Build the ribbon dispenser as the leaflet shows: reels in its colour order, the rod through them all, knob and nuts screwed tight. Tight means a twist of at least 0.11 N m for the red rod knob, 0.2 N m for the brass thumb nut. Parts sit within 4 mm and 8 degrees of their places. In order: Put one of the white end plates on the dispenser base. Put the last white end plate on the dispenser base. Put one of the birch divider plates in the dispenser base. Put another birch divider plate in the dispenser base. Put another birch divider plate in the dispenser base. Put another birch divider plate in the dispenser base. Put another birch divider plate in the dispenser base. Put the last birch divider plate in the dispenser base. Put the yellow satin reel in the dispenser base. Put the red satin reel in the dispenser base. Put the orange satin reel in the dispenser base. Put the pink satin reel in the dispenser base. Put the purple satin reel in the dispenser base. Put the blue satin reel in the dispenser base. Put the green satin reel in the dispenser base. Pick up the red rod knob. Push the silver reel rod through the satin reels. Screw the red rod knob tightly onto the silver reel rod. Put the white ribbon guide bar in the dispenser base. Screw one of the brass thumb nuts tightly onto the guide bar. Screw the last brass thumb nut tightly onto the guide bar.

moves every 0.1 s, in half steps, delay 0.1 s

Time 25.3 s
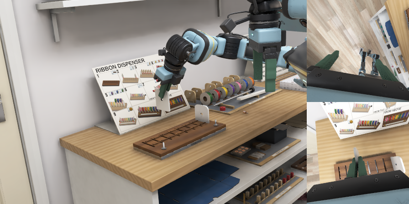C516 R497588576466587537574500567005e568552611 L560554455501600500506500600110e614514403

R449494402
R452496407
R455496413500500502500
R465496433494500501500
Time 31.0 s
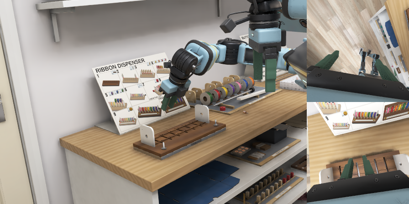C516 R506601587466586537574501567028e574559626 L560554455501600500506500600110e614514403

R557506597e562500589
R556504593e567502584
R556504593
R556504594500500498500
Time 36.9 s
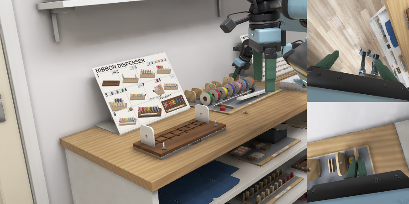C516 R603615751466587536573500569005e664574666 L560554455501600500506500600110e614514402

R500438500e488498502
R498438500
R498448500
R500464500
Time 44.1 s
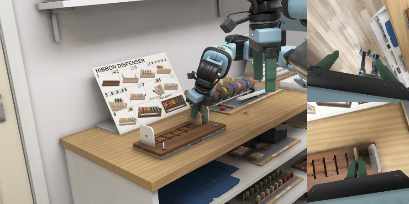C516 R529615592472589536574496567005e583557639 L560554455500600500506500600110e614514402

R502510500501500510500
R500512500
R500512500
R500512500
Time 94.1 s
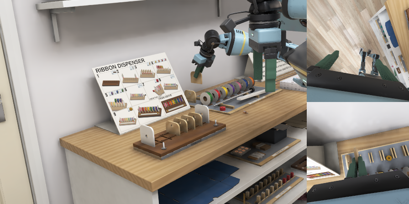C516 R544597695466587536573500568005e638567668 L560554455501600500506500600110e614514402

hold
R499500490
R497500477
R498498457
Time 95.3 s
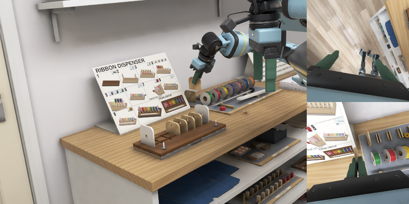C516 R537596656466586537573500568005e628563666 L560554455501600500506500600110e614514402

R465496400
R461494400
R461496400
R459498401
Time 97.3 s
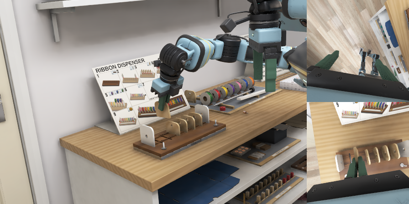C516 R499599563476590536574493567005e565553600 L560554455501600500506500600110e614514402

R502564500
R502548500
R500530500
R500514500
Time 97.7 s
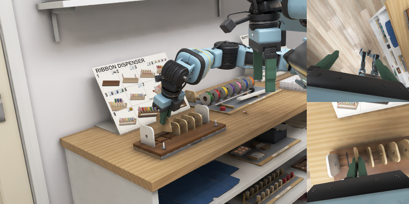C516 R499610563476590536574493567005e564559601 L560554455501600500506500600110e614514402

R500504500
hold
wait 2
R500504500498500500500
R502508500
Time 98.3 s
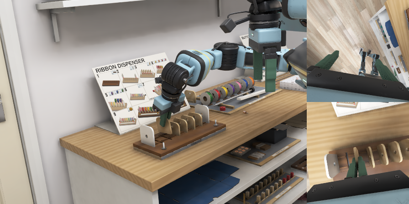C516 R499611563476590535574493567005e564559601 L560554455501600500506500600110e614514402

R502512500
R502514500
R500514500
R500512500
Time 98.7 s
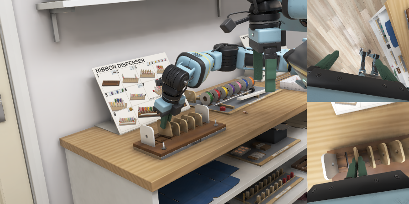C516 R499613563476591535574493567005e564560601 L560554455501600500506500600110e614514402

R498506500
R496502501
R494502501
R494504501
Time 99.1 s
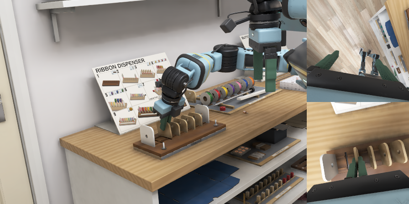C516 R498614564476591535574493567005e564561601 L560554455501600500506500600110e614514402

R498504500501500506500
R500504500502500512500
R502506500502500514500
R502508500502500514500e504496515
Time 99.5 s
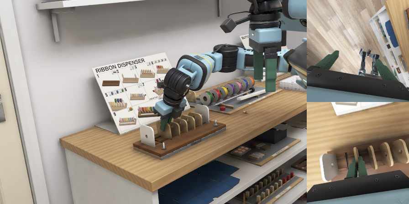C516 R499615563470588536574498567005e564561603 L560554455500600500506500600110e614514402

R502512500e503496508
R502514502
R500514502
R500512500
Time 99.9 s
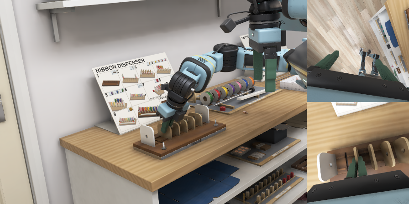C516 R499618563467587537574500567005e565561604 L560554455501600500506500600110e614514402

hold
hold
hold
R500504500500500500515
hold
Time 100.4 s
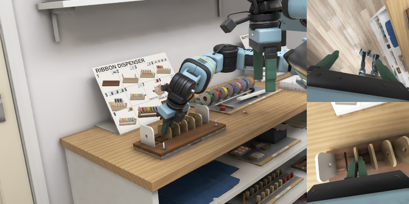C516 R499618563467587537574500567007e564561604 L560554455501600500506500600110e614514402

hold
hold
R502500500
hold
R500500500
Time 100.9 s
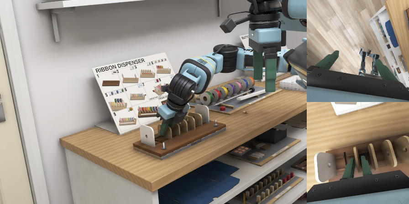C516 R499618563467587537574500567020e564562604 L560554455501600500506500600110e614514402

hold
hold
R500490500
R500478500
R500458500
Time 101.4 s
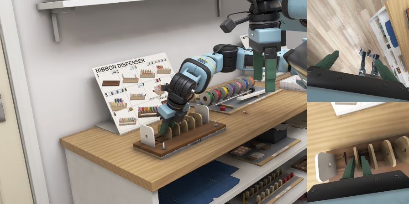C516 R499616563467587537574500567020e565561604 L560554455501600500506500600110e614514402

R500440502
R504426515
R514426532500500500508
R528454560
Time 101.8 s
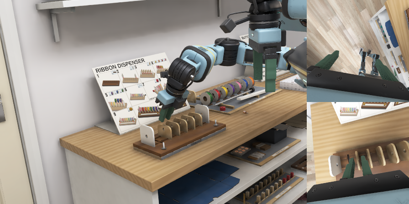C516 R501602567467587537574500567023e567553607 L560554455501600500506500600110e614514402

R541488584
R550506594
R556508591e550498594
R561506585e554500588
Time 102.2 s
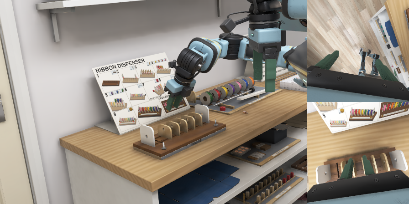C516 R511601586466587537574500567028e576552627 L560554455501600500506500600110e614514402

R563506581e561502585
R565508582500500498500
R567506584
R565504584
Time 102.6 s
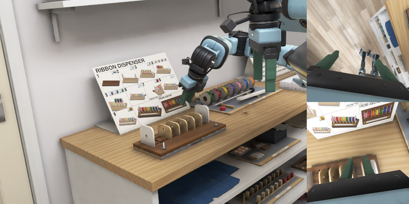C516 R525602603466587537574500567028e590554645 L560554455501600500506500600110e614514402

R563506583
R561506583
R559506585500498500500e595516558
R552506590
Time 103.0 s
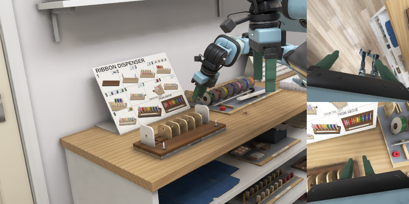C516 R539603622466586537573500568028e609558659 L560554455501600500506500600110e614514402

R546506593
R537508598
R526506601
R512506603
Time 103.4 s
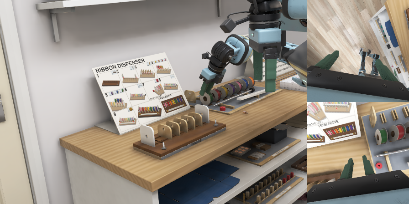C516 R546604640466586537573500568028e625563665 L560554455501600500506500600110e614514402

R500506605500500500500
R486506603
R474504599
R465504596500500500500
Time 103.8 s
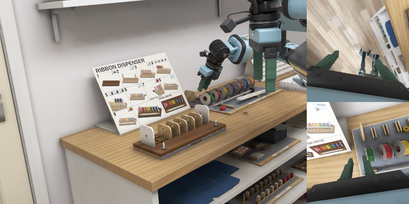C516 R545606666466587536573500568028e637568668 L560554455500600500506500600110e614514402

R457504591
R457504577
R462502559e472488496 Le500500500
R470500540
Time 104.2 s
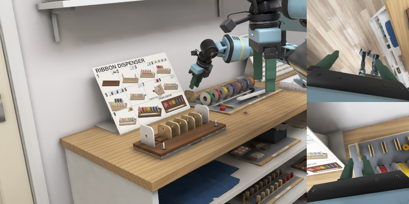C516 R537607683467587536573500568028e632566667 L560554455501600500506500600110e614514402

R481498524
hold
R498500502
hold
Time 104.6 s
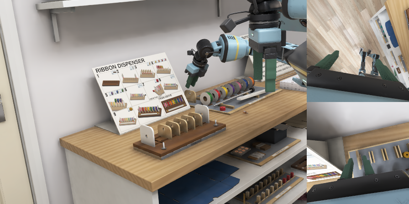C516 R534607686466587536573500568028e630566667 L560554455501600500506500600110e614514402

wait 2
R498510500
R498524500
R498540500
R500550500
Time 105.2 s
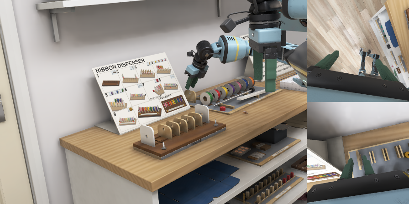C516 R534610686466587537573500568028e630567667 L560554455501600500506500600110e614514402

R500544500
R500532500
R500516498
hold
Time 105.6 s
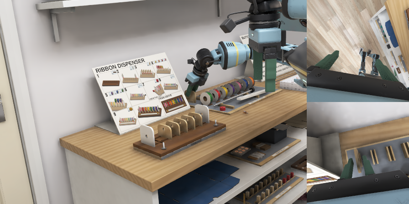C516 R534619686466587537573500568028e630568667 L560554455501600500506500600110e614514402

hold
R502500500500500502472
hold
R500500502500500500500
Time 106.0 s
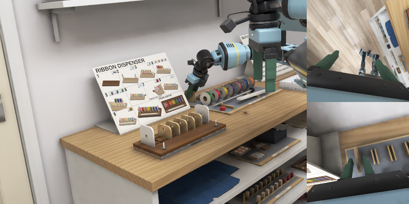C516 R534619686465586536573501568017e630568667 L560554455501600500506500600110e614514402

hold
R500500500
hold
hold
R500494500
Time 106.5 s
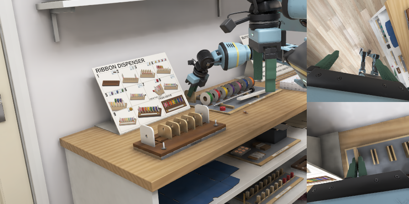C516 R534619686465586536573500568005e630568667 L560554455501600500506500600110e614514402

R500484500
R500470500
R498458500
R498446500
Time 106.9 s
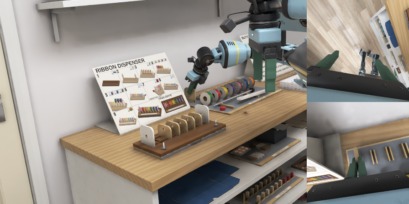C516 R534613686465586536573500568005e630567667 L560554455501600500506500600110e614514402

R500438500
R500440500
R500450500
R500464500
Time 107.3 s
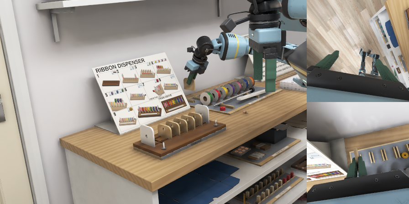C516 R534602686465587536573501568005e630566667 L560554455501600500506500600110e614514402

R500476500
R500490500
hold
hold
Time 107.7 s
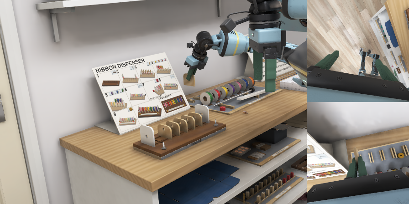C516 R534597686466587536573500568005e629564666 L560554455501600500506500600110e614514402

R501496492
R505490480
R507478461e502490498
R510470443e502484498
R511464423
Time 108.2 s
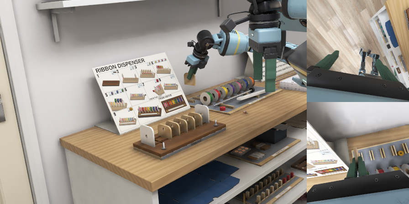C516 R535594680465586537573501568005e629563666 L560554455501600500506500600110e614514402

R509462408
R504464400500500498500
R496468396
R488476393
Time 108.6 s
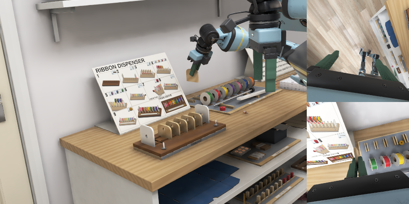C516 R536587663465586537573500568005e626560665 L560554455501600500506500600110e614514402

R480484394
R474490395e436464469
R468496397
R462500398500500500500
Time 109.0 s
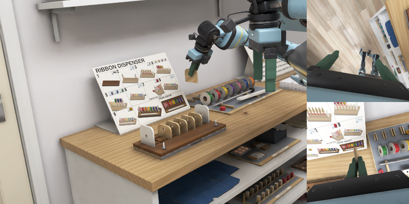C516 R532583637466586537573500568005e610552658 L560554455501600500506500600110e614514402

R457508399
R453510403500502500500
R451514404
R448516406e427488431
